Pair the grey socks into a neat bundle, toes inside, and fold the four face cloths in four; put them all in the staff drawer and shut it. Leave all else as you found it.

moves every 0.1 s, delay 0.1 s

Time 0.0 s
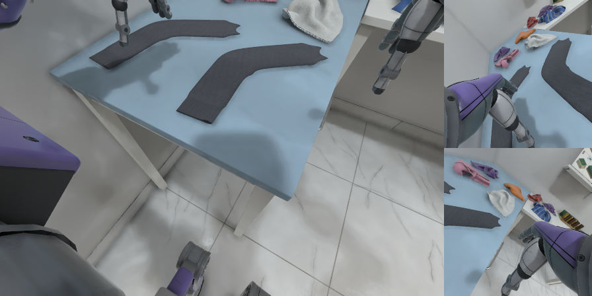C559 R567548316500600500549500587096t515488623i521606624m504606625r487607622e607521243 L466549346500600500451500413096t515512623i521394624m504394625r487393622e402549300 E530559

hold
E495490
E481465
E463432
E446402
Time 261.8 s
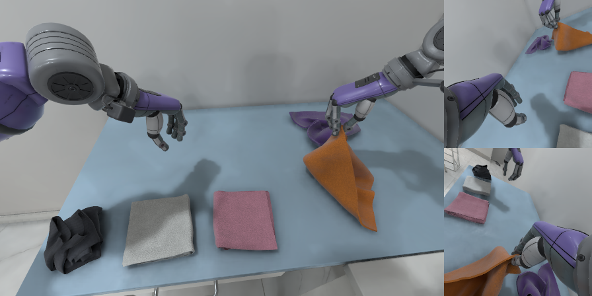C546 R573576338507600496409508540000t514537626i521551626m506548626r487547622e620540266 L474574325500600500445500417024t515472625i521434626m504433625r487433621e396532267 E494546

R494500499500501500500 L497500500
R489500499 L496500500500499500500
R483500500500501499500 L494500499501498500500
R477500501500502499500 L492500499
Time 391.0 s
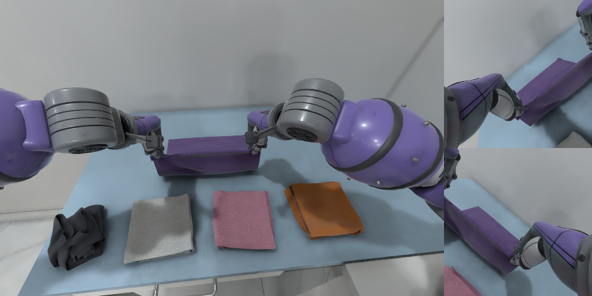C546 R523586335499600506476493597000t517538625i522552626m505550627r488547622e597564285 L463586329500600507496507400000t514459624i521455624m505449627r488453622e395536267 E494546

R499500519496500499500 L499500519496500500500
R499501519496500499500 L498501519496499500500
R499503519496500499500 L499502520496500500500
R499505519496500499500 L499504520496500500500
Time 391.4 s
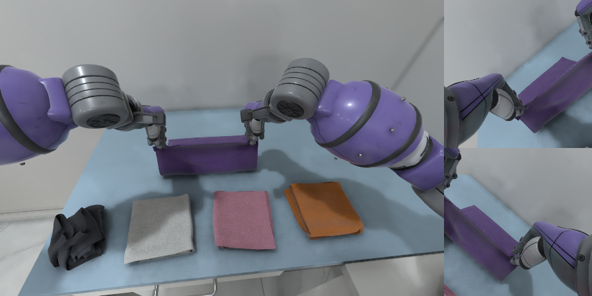C546 R522587343501600500476500597000t517538625i522551626m505550627r488547622e592562289 L463586337500600500497500400000t514459624i521455624m505449627r488453622e399536271 E494546

R499506519496500499500 L499506519496500500500
R499507519496500499500 L498507519496500500500e511499511
R499507519496500499500 L498508519496500501500e512499511
R499508517496500499500 L499508518496500501500e512502510
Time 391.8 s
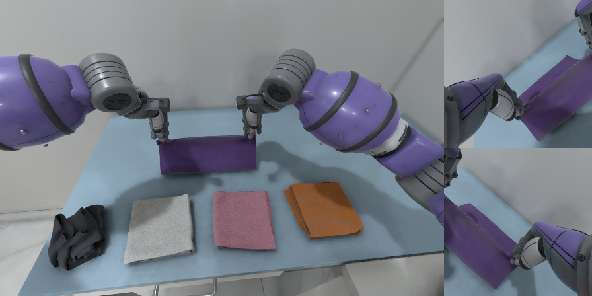C546 R522589351502600493476507597000t517538625i522551626m505550627r488547622e587561292 L462588346500600494496494400000t513459624i521455624m505449627r488453622e404536276 E494546

R499509517497500499500 L499510516496500500500e511502509
R499511516497500499500 L498511516497500500500
R499512515497500499500 L498511516497500500500
R499513515497500500500 L499512515497500500500
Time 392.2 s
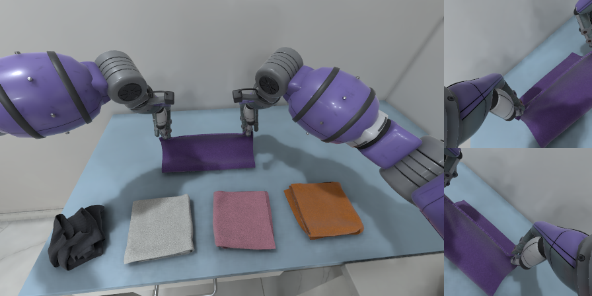C546 R521594358504599488476513596000t517538625i522551626m505550627r488547622e582561295 L461593353499599488496488401000t513459624i521455624m505449627r488453622e409537280 E494546

R499513515498500500500 L499514515497500501500
R500514514498500499500 L499515514497500501500
R499514513498500499500 L499515513498500500500
R500514513498500499500 L499514513498499500500
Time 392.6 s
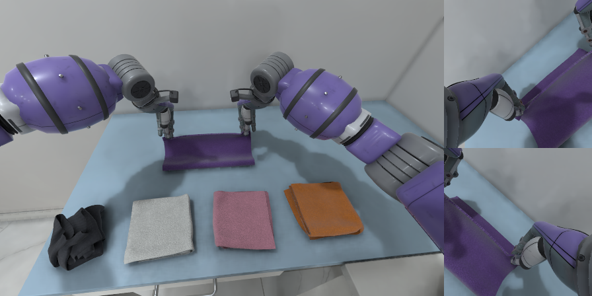C546 R521600364505599483476517596000t517538625i522551626m505550627r488547622e576562297 L461599359499598482496482402000t513459624i521455624m505449627r488453622e415540284 E494546

R499514512498500499500 L499514513498499500500
R500515512498500500500 L500514512499500500500
R500514511499500500500 L499514511499500500500
R500512509 L499512509
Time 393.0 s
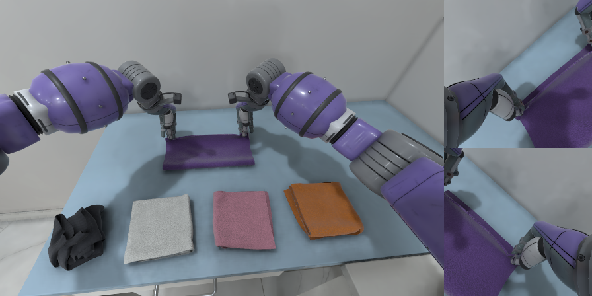C546 R520606369505598480476521595000t517538625i522551626m505550627r488547622e571562298 L461605364499598480497480402000t513459624i521455624m505449627r488453622e421544287 E494546

R500509507 L499509507
R500506504500500500500 L500506505
R500503502 L500503502
R500501501
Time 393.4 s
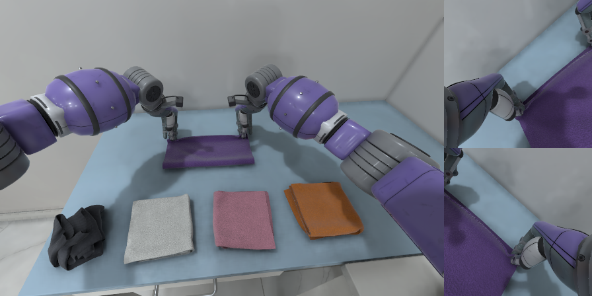C546 R520609372505598480476521595000t517538625i522551626m505550627r488547622e569562299 L461609367500598479497479402000t513458624i521455624m505449627r488453622e423545288 E494546

hold
hold
Rt502531486i497482492m500490494r500502500 Lt505473486i498513493m500510493r500499500
Rt500515493i499497497m499501497r500508500 Lt503489495i499500499m499500497r499492500
Rt498496499i499507499m500509498r499519502 Lt502507500i501486502m499489499r500485500
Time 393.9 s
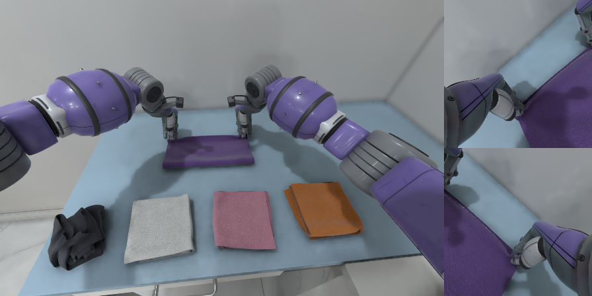C546 R520609372505598480477521595000t517539625i522553626m503550626r488549622e569562299 L461609367500598479497479402000t513458623i521453625m505447627r488451622e423545288 E494546

Rt498488500i499514500m501513500r500514500 Lt502515501i501485501m499487499r500483500
Rt498485500i499513499m501514499r501507499 Lt502517502i501482501m500487499
Rt499490501i499509500m500510500r501505499 Lt500510501i499490500m500493500r500494500
Rt500497500i500502500m500505500r500504500 Lt500503500i499495500m500498500
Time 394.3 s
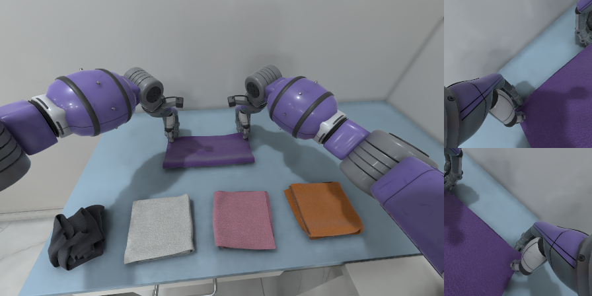C546 R520610372505598480477521595025t515527624i521567625m504565625r488563621e569562299 L460609367499598479497479402024t515473625i522434626m504433625r488434622e423545288 E494546

Lr500499500
hold
Rt500501500m500499500
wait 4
R500499500 L500499501
R500497501501500500500 L500497501501501500500
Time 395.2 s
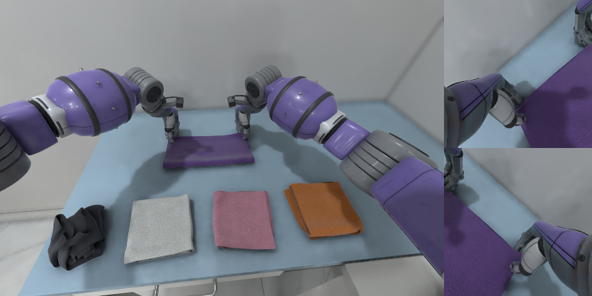C546 R520609372505598480477521595024t515527624i521566626m504566625r488567622e569562299 L460609367499598479497479402024t515473624i521434625m504433625r488433622e423545288 E494546

R500494501 L500495501
R500493501502500501500 L499494501502500500500
R500492502502500501500 L499493502503500500500
R500491502503500501500 L500491502503500500500
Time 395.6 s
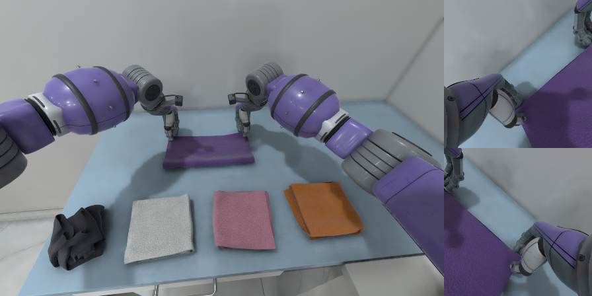C546 R520607373504598482476518596024t515527624i521566626m504566625r488567622e570562299 L460606367499598482496482402024t515473624i521434625m504433625r488433622e422544287 E494546

R500491502 L500491502502500500500
R501493501502500500500 L500493502502500500500
R500495501 L500495501
R500497501501500500500 L500497501501500500500
